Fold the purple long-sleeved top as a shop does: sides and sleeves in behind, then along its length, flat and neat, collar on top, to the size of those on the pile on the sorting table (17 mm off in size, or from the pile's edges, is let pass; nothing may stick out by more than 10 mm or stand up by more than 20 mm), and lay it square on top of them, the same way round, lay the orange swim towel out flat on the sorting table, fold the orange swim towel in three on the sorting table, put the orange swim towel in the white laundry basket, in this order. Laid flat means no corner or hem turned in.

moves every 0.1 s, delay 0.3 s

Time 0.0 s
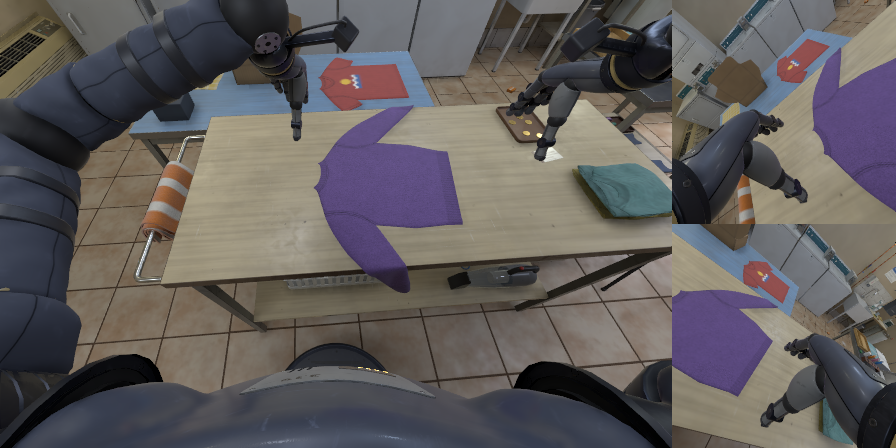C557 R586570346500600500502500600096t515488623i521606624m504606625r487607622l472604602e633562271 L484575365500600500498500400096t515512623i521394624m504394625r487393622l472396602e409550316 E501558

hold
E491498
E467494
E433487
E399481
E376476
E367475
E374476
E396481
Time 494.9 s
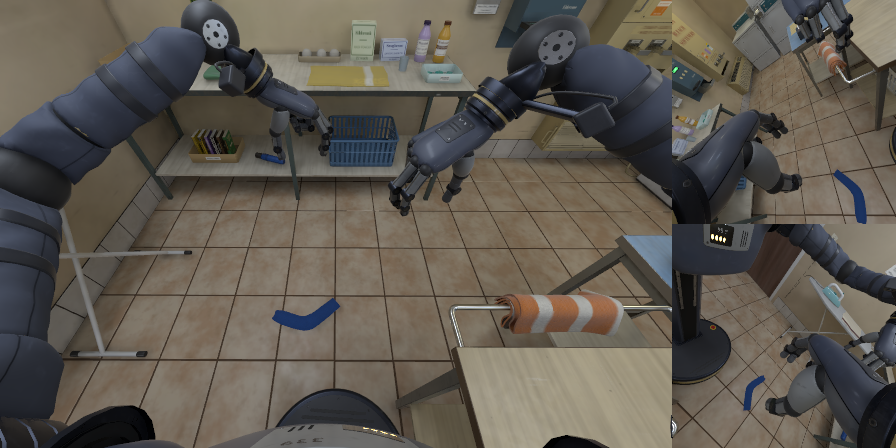C550 R539572326500600500404500473067t515505624i523588625m506588625r490540566l479539559e619550292 L485572362500600500403500474067t515494624i524412625m507412625r490460566l479461560e402550311 E503550

B500500435
L501499499 B500500429
B500500424
R501500500 B500500421
B500500419
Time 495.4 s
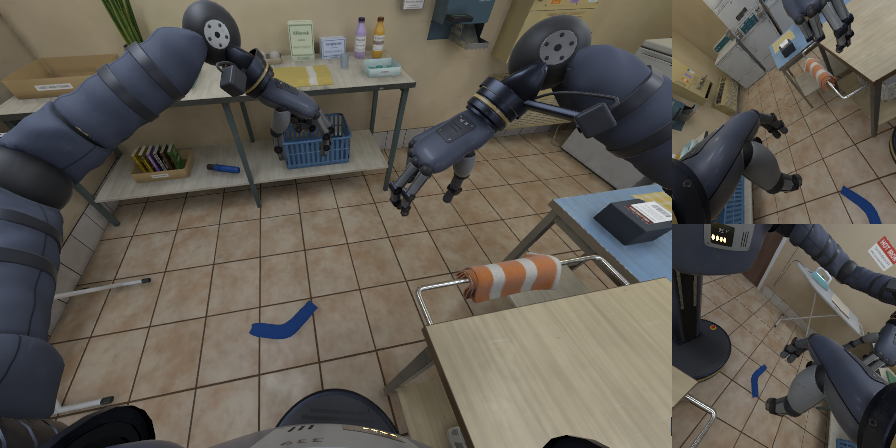C550 R539572326500600500404500473067t515505624i523588625m506588625r490540566l479539559e618550293 L485572362500600500403500474067t515494624i524412625m507412625r490460566l479461560e401550310 E503550

B500500419
B500500421
B500500424
B500500429
B500500435
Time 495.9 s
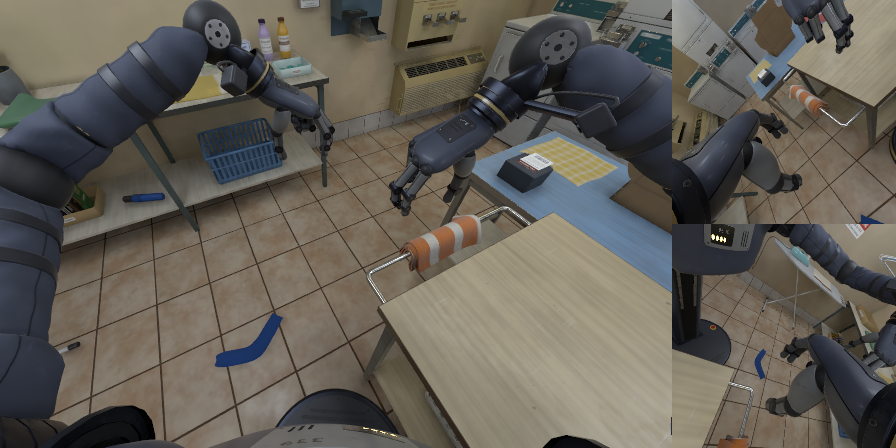C550 R539572326500600500404500473067t515505624i523588625m506588625r490540566l479539559e617550293 L486572362500600499403500474067t515494624i524412625m507412625r490460566l479461560e400550309 E503550

B500500442
B500500451
B500500461
L498500500 B500500471
R498500500 B500500481
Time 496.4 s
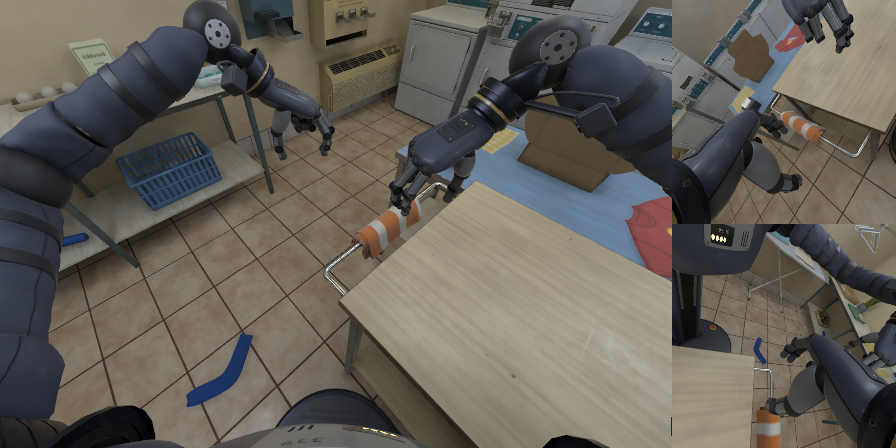C550 R539572326500600500404500473067t515505624i523588625m506588625r490540566l479539559e618550292 L485572362500600500403500474067t515494624i524412625m507412625r490460566l479461560e401550310 E503550

L498500500
R498500500 L498500500
hold
L499500499
hold
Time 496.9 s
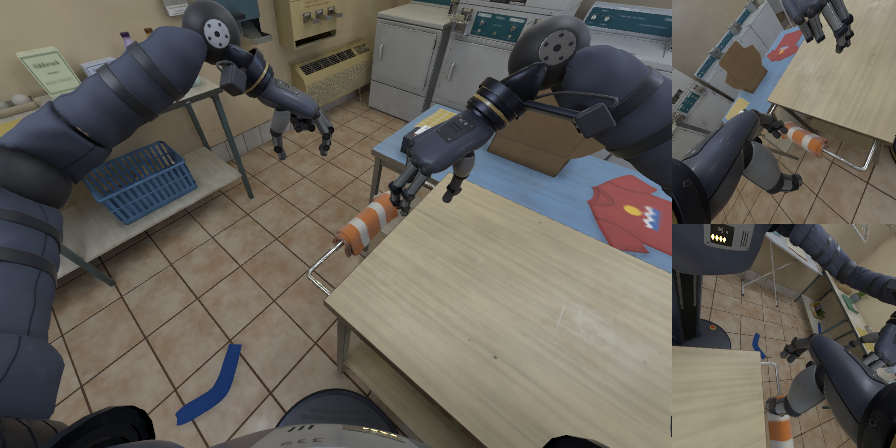C550 R539572326500600500404500473067t515505624i523588625m506588625r490540566l479539559e619550290 L485572362500600500403500474067t515494624i524412625m507412625r490460566l479461560e403550312 E503550

hold
hold
hold
L496508505500501500500t500494500i500506500m500504500
L492518510500502500500t500486500i500513500m500512500
L488529515500503500500i500513500m500512500
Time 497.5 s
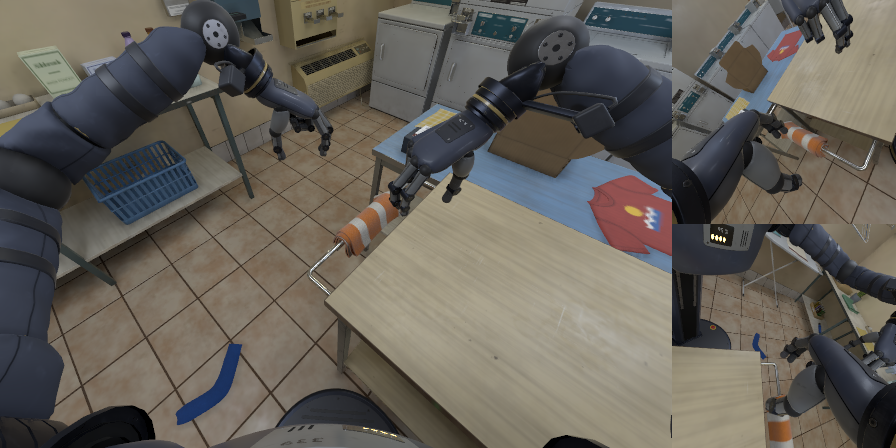C550 R539572326500600500404500473067t515505624i523588625m506588625r490540566l479539559e619550290 L485572362500600500403500474067t515494624i524412625m507412625r490460566l479461560e403550312 E503550

L486534518500504500500t500488500i500512500m500512500
L485538519500504500500t500499500i500501500m500501500
L487539518501504500500t501493499i499503500m500503499r500500498l500500499
L489539515501505500500t500498500i500502500m500504500r500501500l501500500
L491539513500505500500t500497500r500501500e505513501
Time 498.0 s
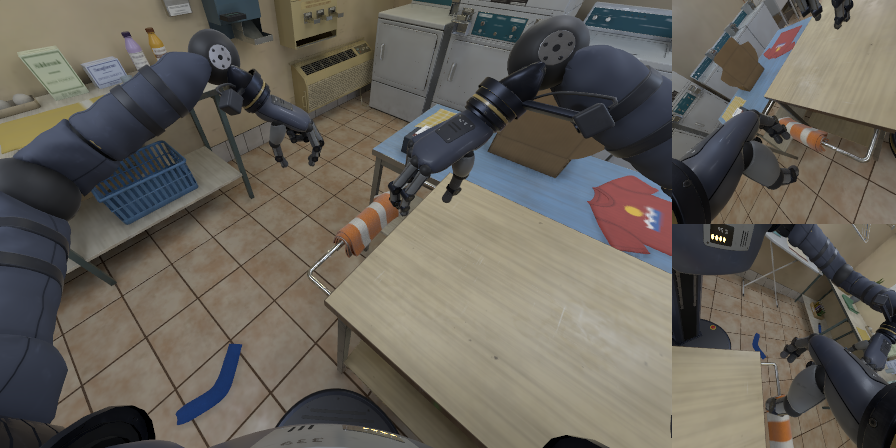C550 R539572326500600500404500473067t515505624i523588625m506588625r490540566l479539559e619550290 L480583368500600499402500478040t515481624i524426625m507424625r490460566l479461560e403556312 E503550

L493540511500504500500t500501500i500501500m500500501r500500501l500500501
L495540509501503500500t501491499i499504500m500503499r500499498l500500499
L496541506t500500501i500501500m500501500r500499500l499500500
L497541505t500495499i500502499m500504499r500500499l500500499
L498542505500500500500t499504500i501498500m500500501r500500501l500500501
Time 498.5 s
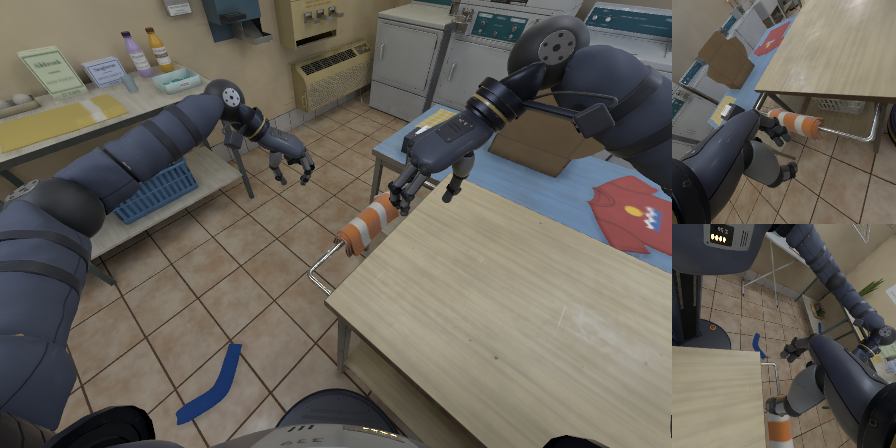C550 R539572326500600500404500473067t515505624i523588625m506588625r490540566l479539559e619550290 L475604376500600499401500486032t515477624i524430625m506429625r490460566l479461560e405564312 E503550

L499542504t500503500
L499542504
L500542504e511515500
L500543504
L500544503
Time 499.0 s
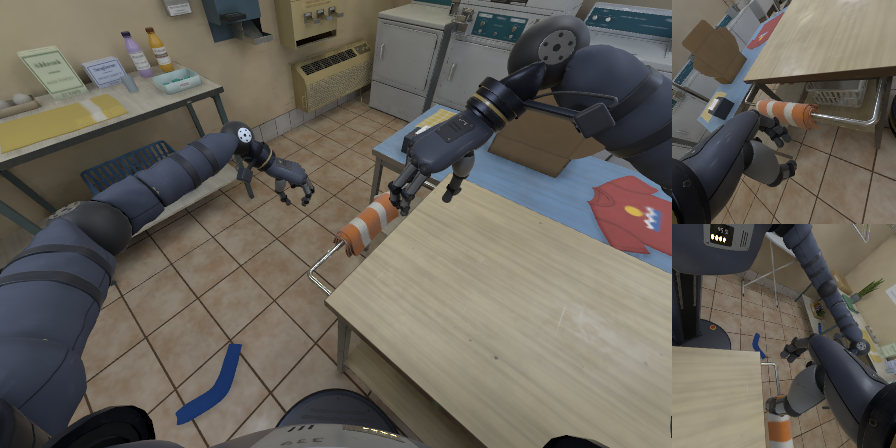C550 R539572326500600500404500473067t515505624i523588625m506588625r490540566l479539559e619550290 L474624378500600500401500488028t515474624i524431625m506431625r490460565l478461559e409575311 E503550

L500545502
L500543502
L501534501
L501524501
L501512501
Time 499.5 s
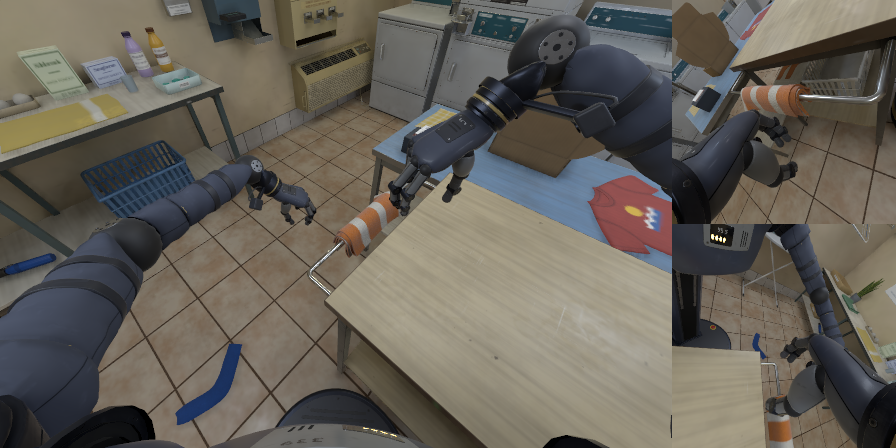C550 R539572326500600500404500473067t515505624i523588625m506588625r490540566l479539559e619550290 L473650380500600500401500488031t515476624i524430625m506430626r490460566l478461560e417584311 E503550

hold
L500499500
hold
hold
hold
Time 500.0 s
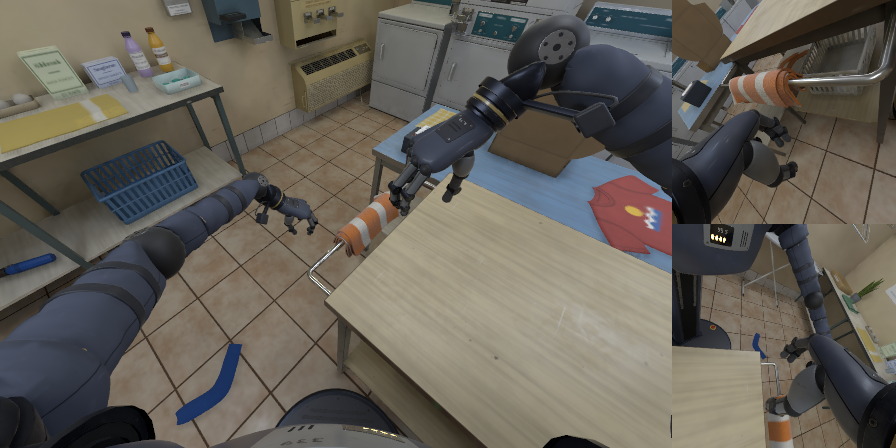C550 R539572326500600500404500473067t515505624i523588625m506588625r490540566l479539559e619550290 L474661381500600500401500488031t515476624i524430625m506430626r490460566l478461560e424589311 E503550

L500499501499497498500
L500498503497494496500
L500498505495491494500
L500498505495489492500
L500498505494487491500
L500498505494487491500
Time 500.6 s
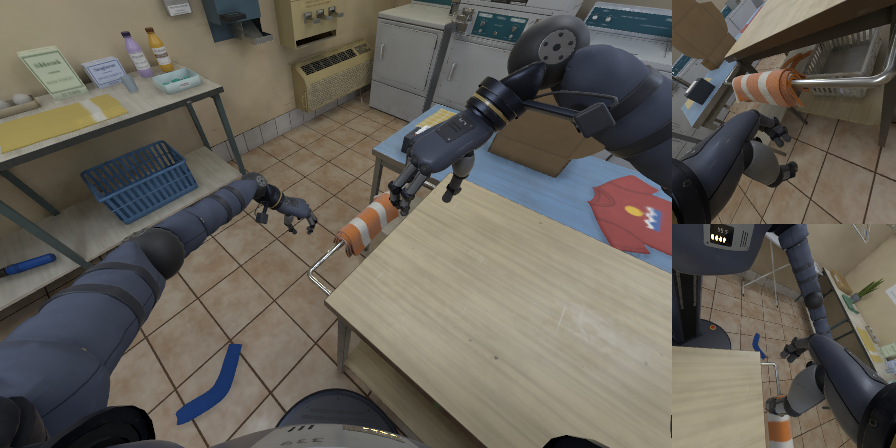C550 R539572326500600500404500473067t515505624i523588625m506588625r490540566l479539559e619550290 L474660381503600498401503484031t515476624i524430625m506430626r490460566l478461560e424589311 E503550

L501498505494487491500
L501499505495487491500
L502500504494487491500
L502501503494488491500
L502500503494488491500e497504496
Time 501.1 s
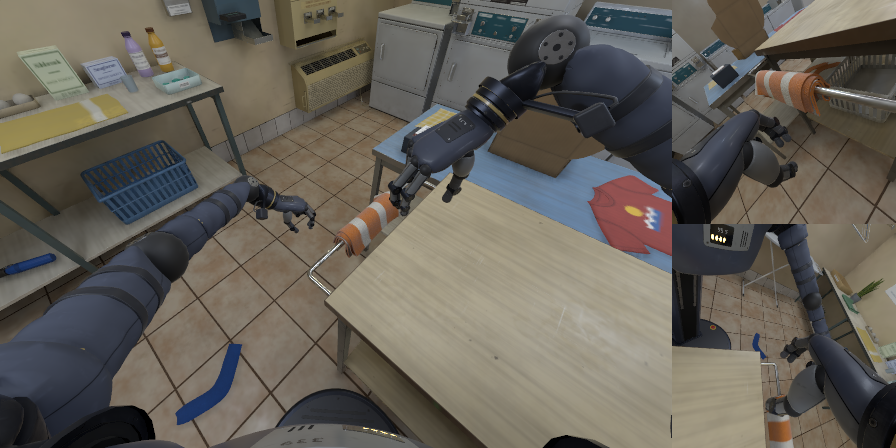C550 R539572326500600500404500473067t515505624i523588625m506588625r490540566l479539559e619550290 L475659384518598490408514464031t515476624i524430625m506430626r490460566l478461560e425591310 E503550

L502500503494487491500
L502501503494487492500
L503501502495487491500
L503500502495487491500
L503501501494488491500
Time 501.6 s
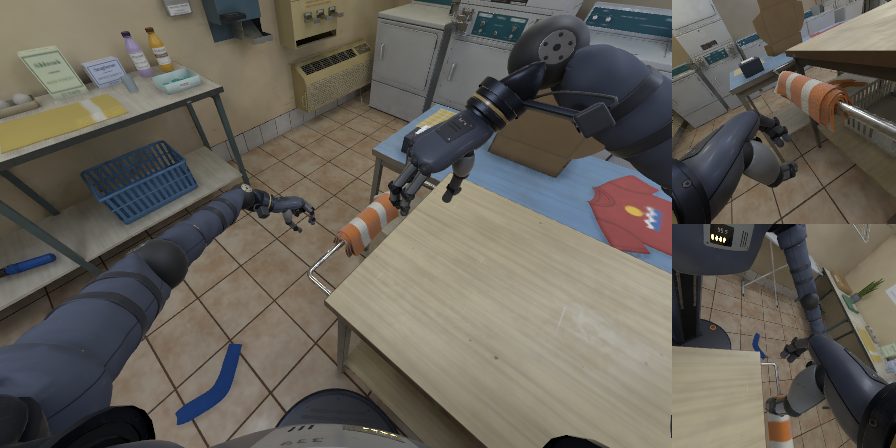C550 R539572326500600500404500473067t515505624i523588625m506588625r490540566l479539559e619550290 L477659386539591486424523439031t515476624i524430625m506430626r490460566l478461560e424594308 E503550

L504500501494488491500
L504502501494487491500
L504502500494487491500
L504502499494487491500
L505503499495487491500
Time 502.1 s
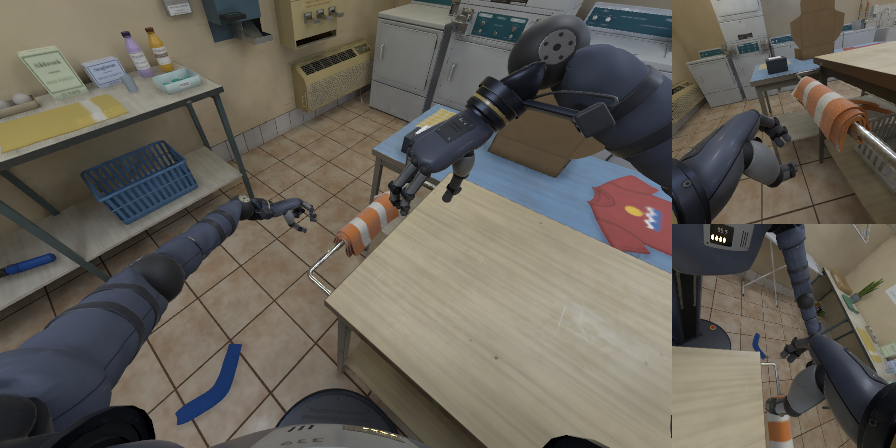C550 R539572326500600500404500473067t515505624i523588625m506588625r490540566l479539559e619550290 L479659387556582488444526421031t515476624i524430625m506430626r490460566l478461560e421599303 E503550

L507504498495488491500
L508505497494488491500
L507504497494487491500e496508489
L507504497494487492500
L507505497494487492500
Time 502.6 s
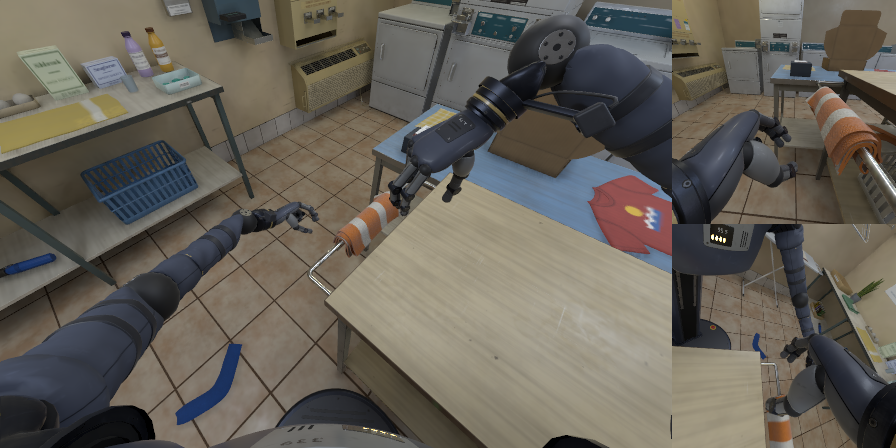C550 R539572326500600500404500473067t515505624i523588625m506588625r490540566l479539559e619550290 L482660387571570494469524408031t515476624i524430625m506430626r490460566l478461560e419605297 E503550

L508505497494488491500
L508505496494488491500
L508505496494487491500
L509505495494487491500
L510505495495487491500
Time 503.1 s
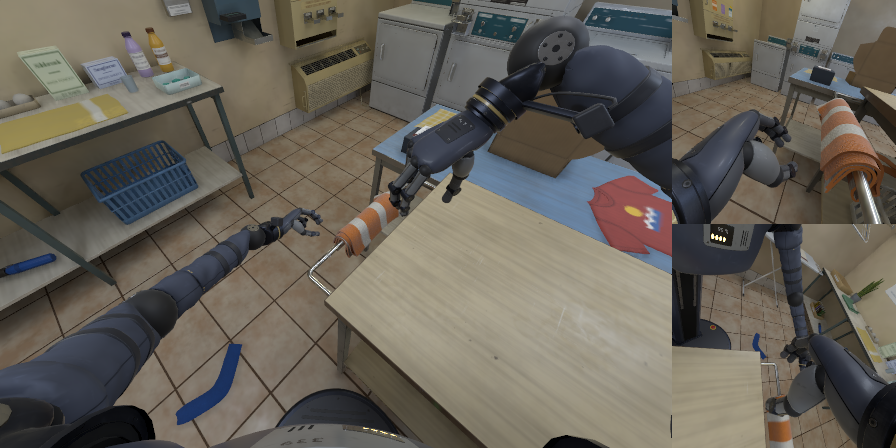C550 R539572326500600500404500473067t515505624i523588625m506588625r490540566l479539559e619550290 L487662386581558505495516401031t515476624i524430625m506430626r490460566l478461560e418610291 E503550

L510505495495488492500
L507505496495490493500
L505503497497493495500
hold
hold
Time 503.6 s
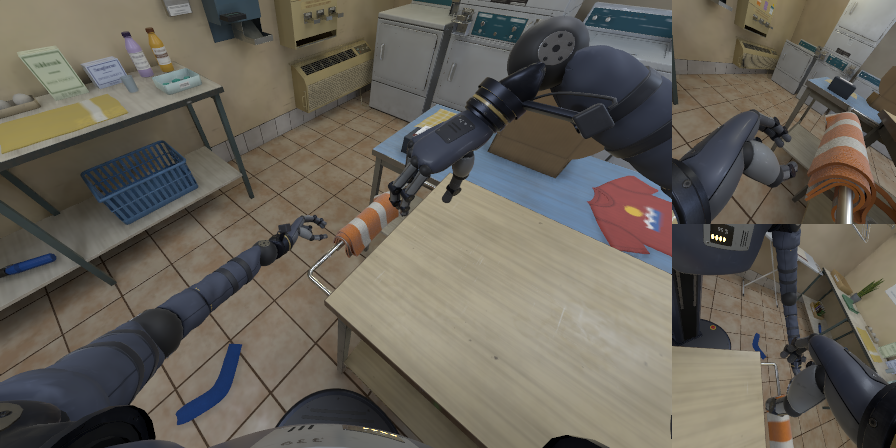C550 R539572326500600500404500473067t515505624i523588625m506588625r490540566l479539559e619550290 L491664384587546519519504402031t515476624i524430625m506430626r490460566l478461560e420616285 E503550

L500500500500500500500
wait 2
L501500500
L503500500
L504500499
L505500499
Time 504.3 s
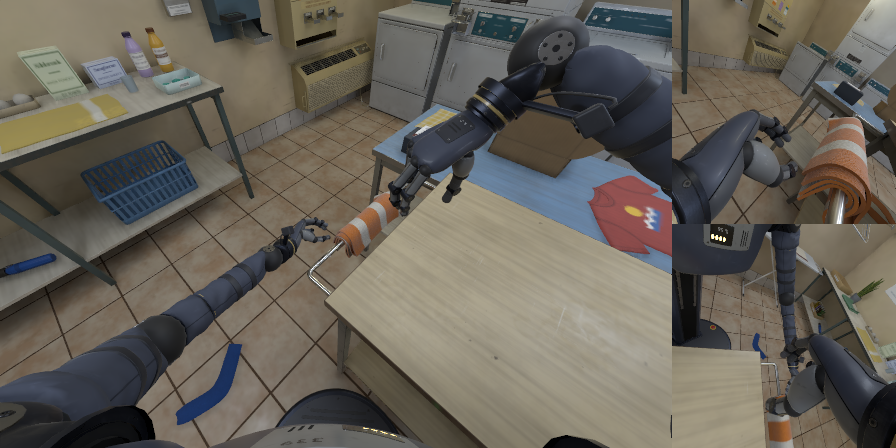C550 R539572326500600500404500473067t515505624i523588625m506588625r490540566l479539559e619550290 L493665383588542523526500403031t515476624i524430625m506430626r490460566l478461560e422618283 E503550

L505500498
L505500498
L504500498
L505500498
L505500497
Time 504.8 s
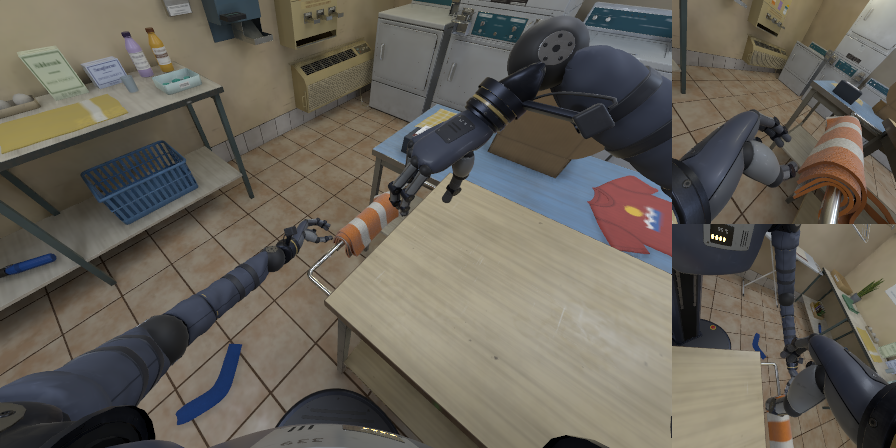C550 R539572326500600500404500473067t515505624i523588625m506588625r490540566l479539559e619550290 L495665383588542523526500403031t515476624i524430625m506430626r490460566l478461560e423618283 E503550

L504500496499500499500
L504500496
L504499497500500500500
L504500498
L504500498
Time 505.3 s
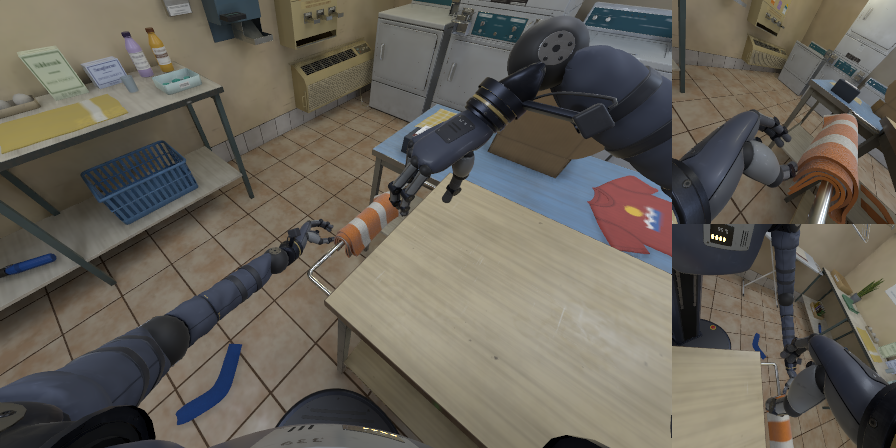C550 R539572326500600500404500473067t515505624i523588625m506588625r490540566l479539559e619550290 L497666381588542523526500403031t515476624i524430625m506430626r490460566l478461560e423618283 E503550

L505500498
L505500498
L504501499
L503501499
hold
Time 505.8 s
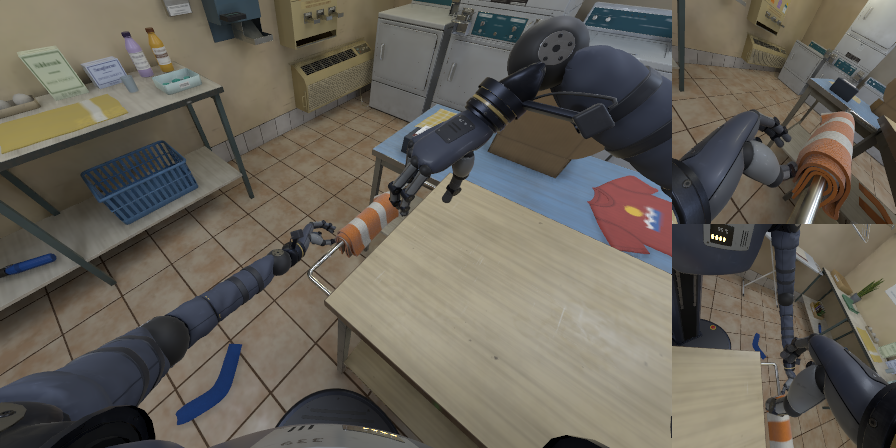C550 R539572326500600500404500473067t515505624i523588625m506588625r490540566l479539559e619550290 L500665380588542523526500403031t515476624i524430625m506430626r490460566l478461560e423618283 E503550

hold
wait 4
L499499499
L499499498
L499499497
L499499497
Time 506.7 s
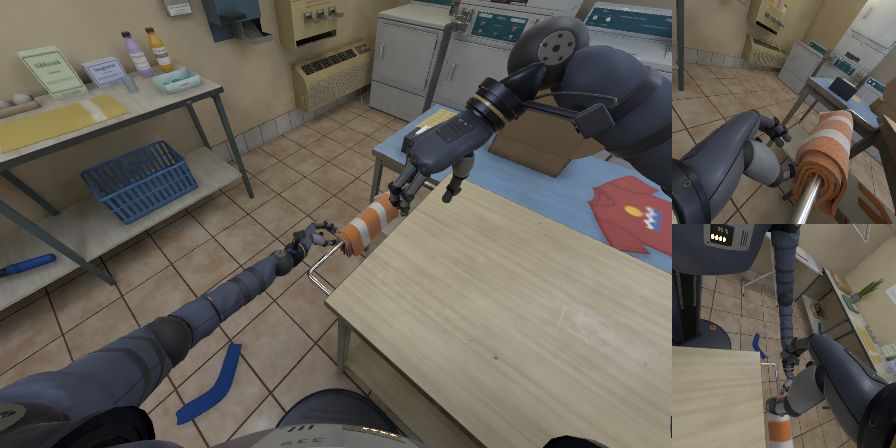C550 R539572326500600500404500473067t515505624i523588625m506588625r490540566l479539559e619550290 L501666380588542523526500403031t515476624i524430625m506430626r490460566l478461560e424618283 E503550

L498499497
hold
L499500498
hold
hold
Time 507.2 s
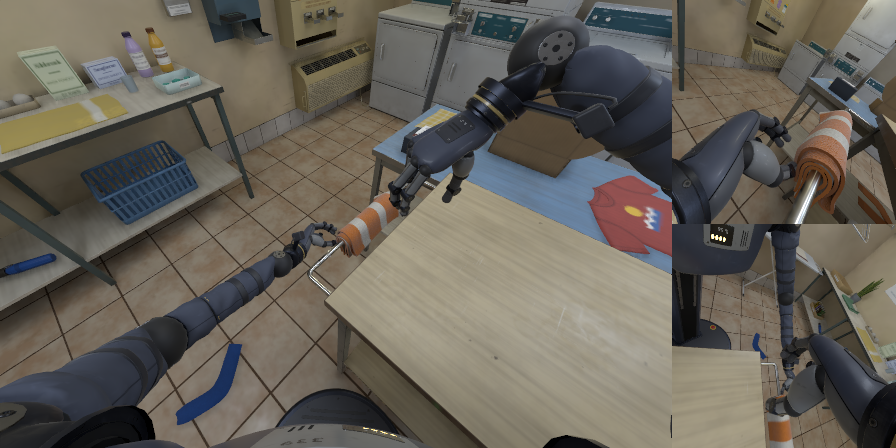C550 R539572326500600500404500473067t515505624i523588625m506588625r490540566l479539559e619550290 L500665378588542523526500403031t515476624i524430625m506430626r490460566l478461560e422618283 E503550

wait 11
L501500500
L502500501
L502500502
L502500503
L503500503
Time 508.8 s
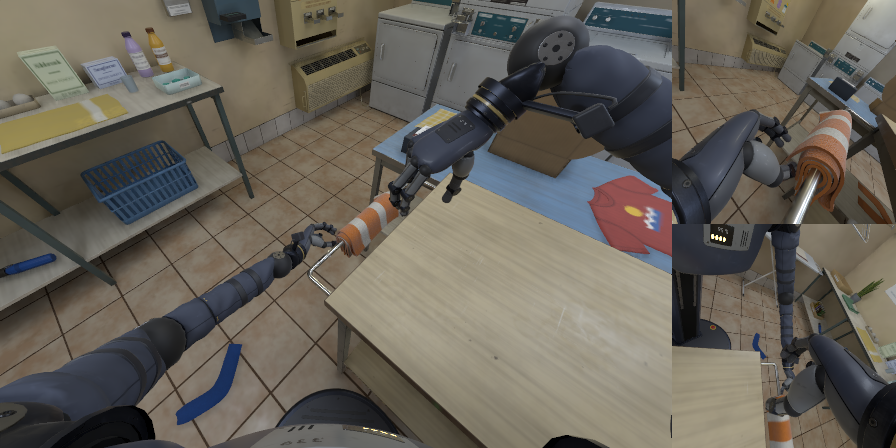C550 R539572326500600500404500473067t515505624i523588625m506588625r490540566l479539559e619550290 L500665378588542523526500403031t515476624i524430625m506430626r490460566l478461560e422618282 E503550

L503500503
L503500502
L503501502500499501500
L503501503
L503501503500500500500
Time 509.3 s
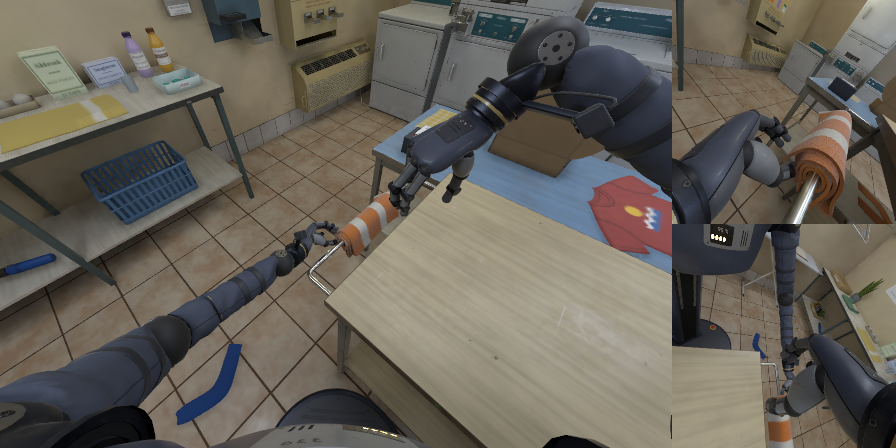C550 R539572326500600500404500473067t515505624i523588625m506588625r490540566l479539559e619550290 L502665380588542523526500403031t515476624i524430625m506430626r490460566l478461560e424618283 E503550

L502500503
L502501503
L502500503
L502500503
L501500503
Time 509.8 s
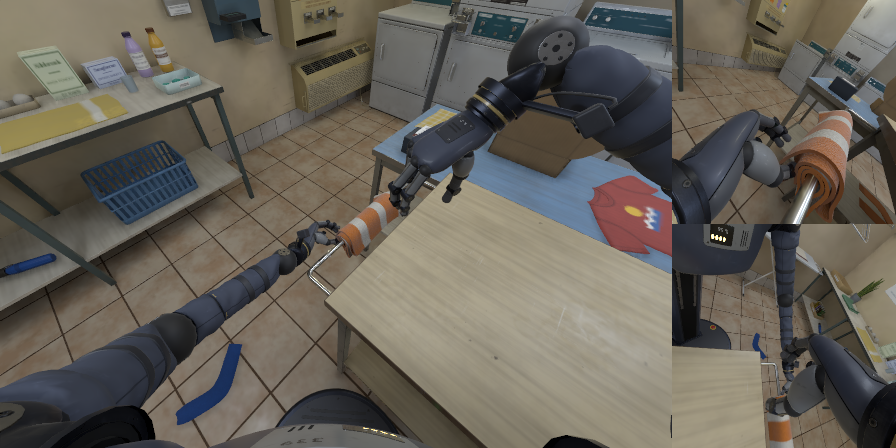C550 R539572326500600500404500473067t515505624i523588625m506588625r490540566l479539559e619550290 L503666381587543523526500403031t515476624i524430625m506430626r490460566l478461560e426618284 E503550

L501501502
hold
hold
hold
hold
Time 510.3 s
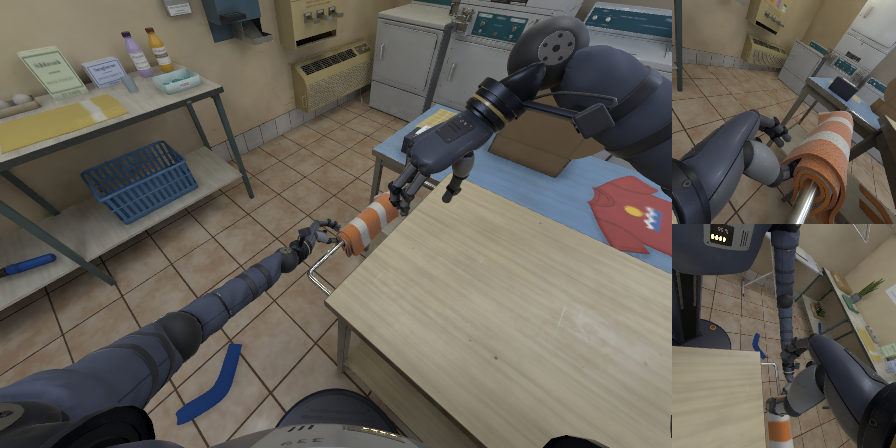C550 R539572326500600500404500473067t515505624i523588625m506588625r490540566l479539559e619550290 L504666382587543523526500403031t515476624i524430625m506430626r490460566l478461560e428618285 E503550

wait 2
Lt500495500i500504500m500506499
hold
L500499499i500504500m500506499
Lt500496500i500504500m500505500
L500500499i500504500
L500500498t500497500i500504500m500504500
Lt500497500i500504500m500505500
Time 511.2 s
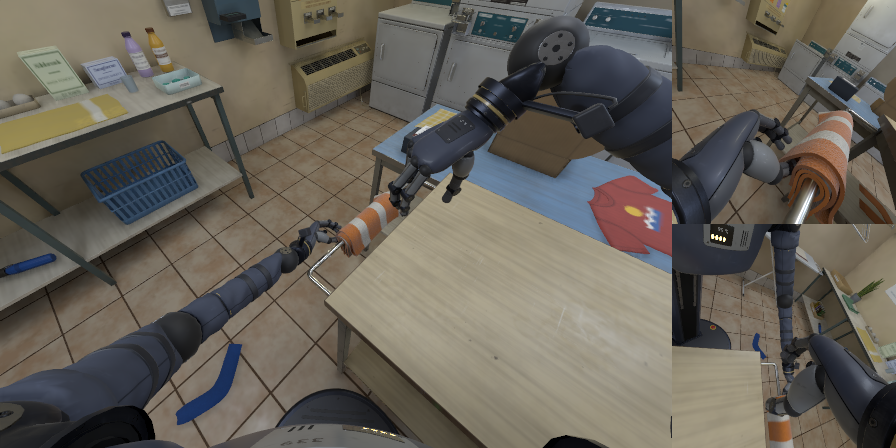C550 R539572326500600500404500473067t515505624i523588625m506588625r490540566l479539559e619550290 L504666382587543523526500403021t515472624i524434625m506437625r490460566l478461560e428618285 E503550

L500500499t500496500i500504500
L500500499i500504500m500504500
L500500498t500496500i500505500m500505500
Lt499496500i499505500m500505500
Lt499496500i499505500m500505500
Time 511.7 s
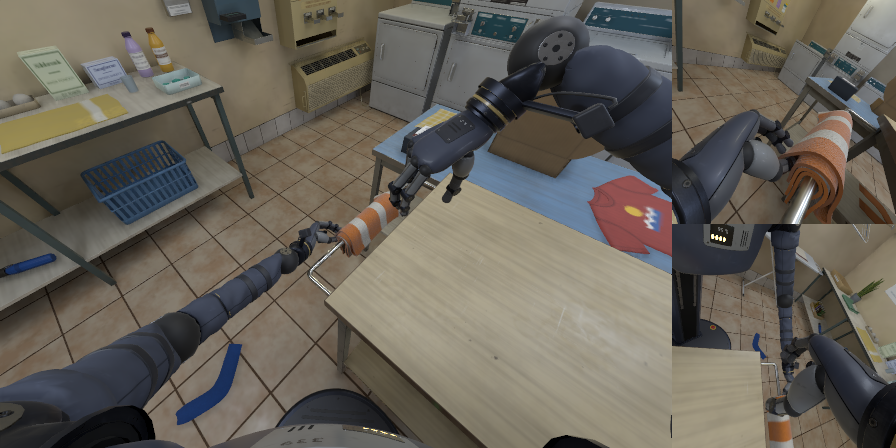C550 R539572326500600500404500473067t515505624i523588625m506588625r490540566l479539559e619550290 L504666382587543523526500403011t515467624i524440625m507443625r490460566l478461560e427618285 E503550

Lt500496500i500505500m500505500
Lt500495500i500505500m500506500
Lt500494499i500506499
Lt500494500i500506499
Lt501485496i498507498m498508496r500500499l501500499
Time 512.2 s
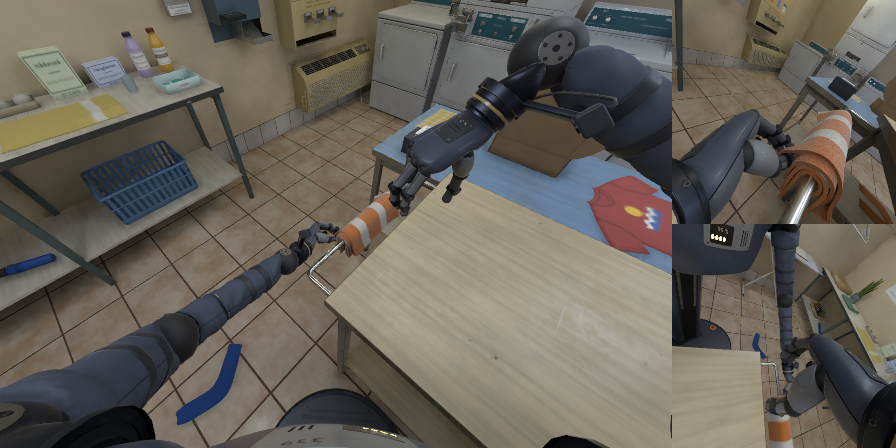C550 R539572326500600500404500473067t515505624i523588625m506588625r490540566l479539559e619550290 L504666381587543523526500403001t515463625i524447626m507449626r490460566l478461560e427618285 E503550

Lt502474490i496511495m498513492r500500497l501500497
Lt504465484i494516493m497517489
Lr500500497l501500497
L500500500t504468485r500500497l501500497
Lm498515491
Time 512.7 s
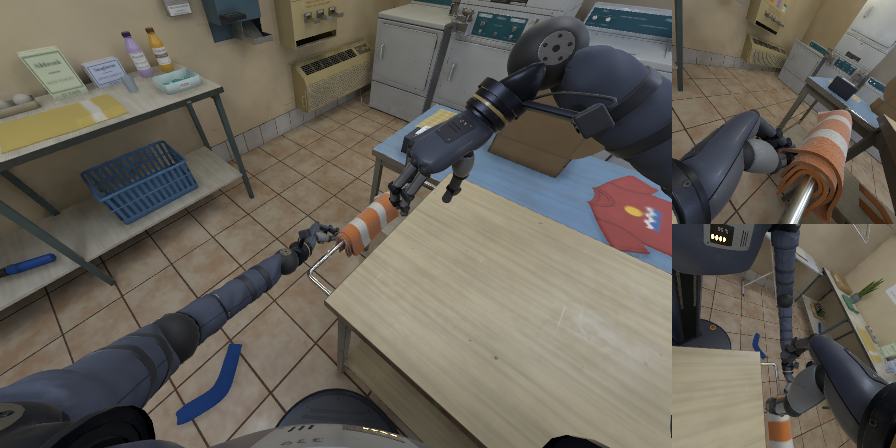C550 R539572326500600500404500473067t515505624i523588625m506588625r490540566l479539559e619550290 L504666381587543523526500403000t515462626i524450626m505451627r490460565l479461559e427618285 E503550

L498500502r500500497l500500498
L496499503r500500497l500500498
L494498505l500500498
L492497507r500499498l500499498
L492496507
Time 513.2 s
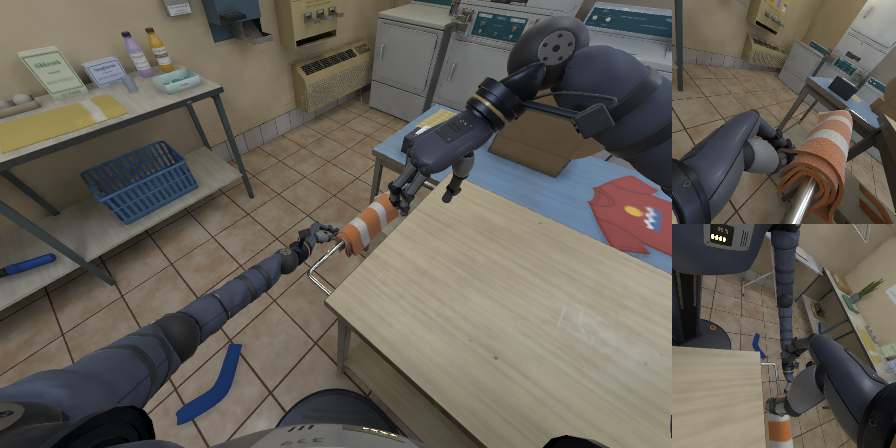C550 R539572326500600500404500473067t515505624i523588625m506588625r490540566l479539559e619550290 L504666382587543523526500403000t515461625i524450625m506452626r490460560l479461554e427618285 E503550

L493495506r499499499l500499499
L494494505r499499499l500499499
L495492505
L495491504r500499499l500499499
L496490503r500499499
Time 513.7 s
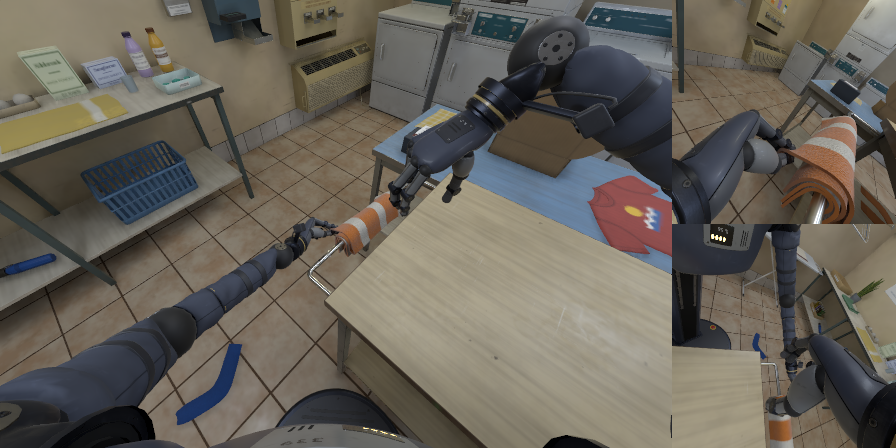C550 R539572326500600500404500473067t515505624i523588625m506588625r490540566l479539559e619550290 L500664385587543523526500403000t515461625i524450625m506452626r490459557l479459552e426617287 E503550

L497491502
L498492502r500499499
hold
hold
hold
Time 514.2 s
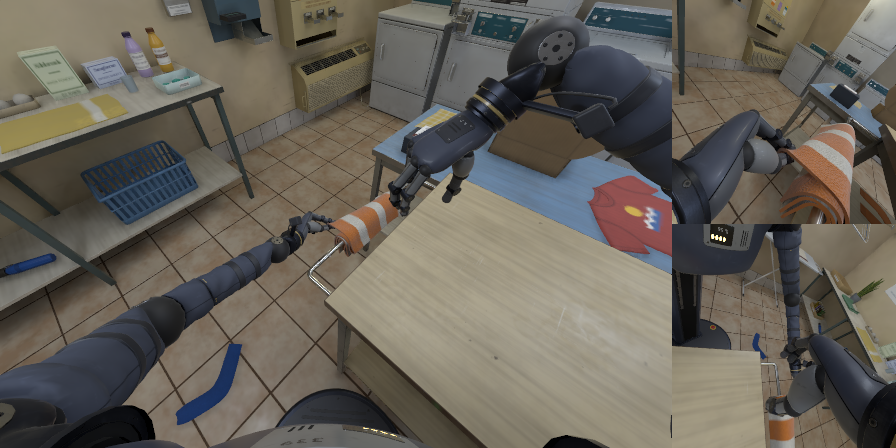C550 R539572326500600500404500473067t515505624i523588625m506588625r490540566l479539559e619550290 L498660387587543523526500403000t515461625i524450625m506452626r490458556l478458551e421613290 E503550

hold
hold
hold
hold
L500499500
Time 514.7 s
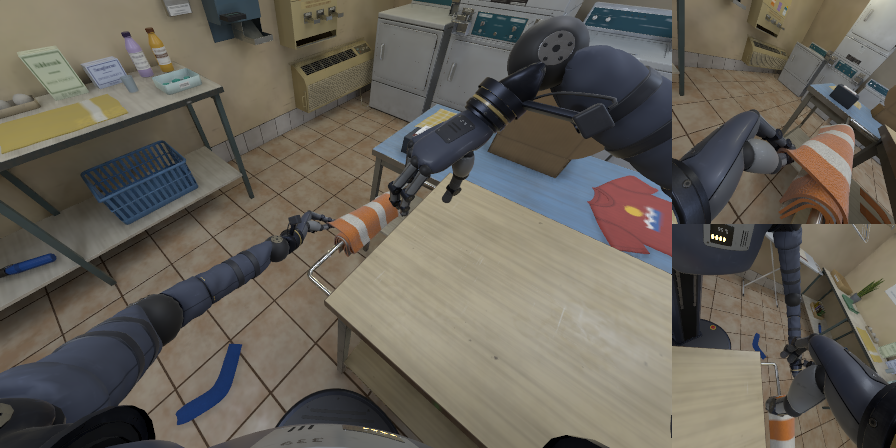C550 R539572326500600500404500473067t515505624i523588625m506588625r490540566l479539559e619550290 L498659387587543523526500403000t515461625i524450625m506452626r490457556l478458551e420612291 E503550

hold
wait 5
R503501502500502501500 L501496500502502500500
R507502504500505501500 L502492500503505500500
R512503505500508502500 L504487501503508500500
R514504506501510502500 L505483501504510500500
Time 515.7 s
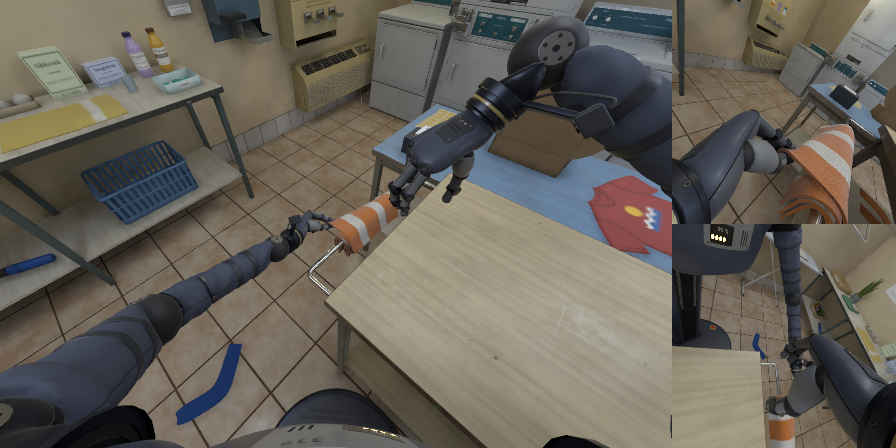C550 R539572326500600500404500473067t515505624i523588625m506588625r490540566l479539559e619550290 L498659387587543523526500403000t515461625i524450625m506452626r490457556l478458551e420612291 E503550

R515505507501511502500 L505481501504511500500e498494506
R514505507500511503500 L506482500504511500500e498493507
R514505507500510503500 L506480501505510500500e499493508
R514505507500510502500 L507480500505510500500
R514504507501510502500 L508480500504511501500
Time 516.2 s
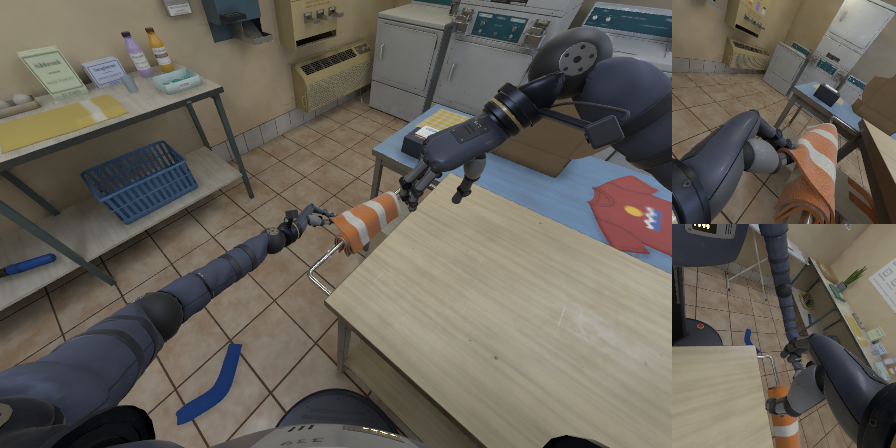C550 R545574329497600501401497488067t515505624i523588625m506588625r490540566l479539559e624552284 L500652387590541513512506401000t515461625i524451625m506452626r490457556l478458551e420611292 E503550

R514505506501511502500 L509479499503511502500
R513505506500511503500 L511478498503510503500
R513505506500510503500 L512477498504510504500
R513505506501510502500 L512477498504510505500
R512506505501511502500 L511476498503510505500
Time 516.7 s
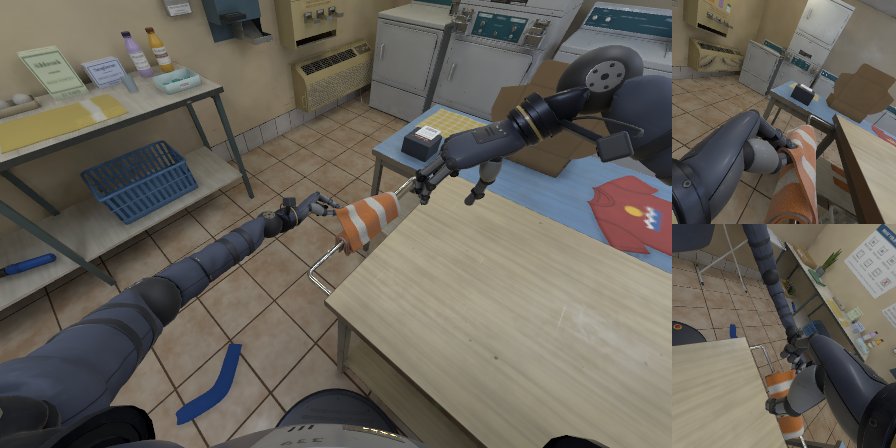C550 R552577333493600502401493507067t515505624i523588625m506588625r490540566l479539559e629553277 L504641386591542499492513401000t515461625i524451625m506452626r490457556l478458551e419605297 E503550

R512506505500511502500 L511476497503510505500
R512506505500510503500 L510477498503509505500e499478515
R512506505501510503500 L511477498503509506500e499474516
R512506504501511502500 L510476498504508508500e498472516
R511506504500511502500 L510476497504507509500
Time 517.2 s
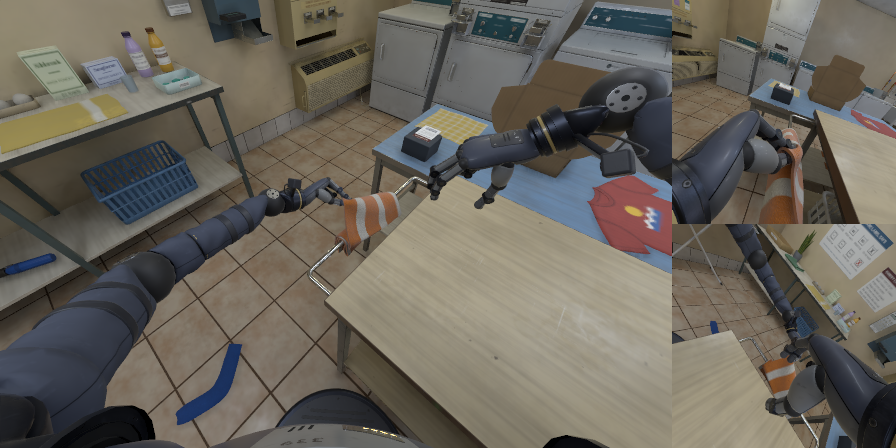C550 R559579336489599504404488526067t515505624i523588625m506588625r490540566l479539559e633555269 L510629385585550486473518405000t515461625i524451625m506452626r490457556l478458551e418596305 E503550

R510506504500510502500 L509476498503507509500
R510505503501510502500 L508476499503507508500
R510506503502510502500 L507477499503506509500
R511506503503511502500 L507477498504504510500
R510506503503511502500 L507476498504503510500
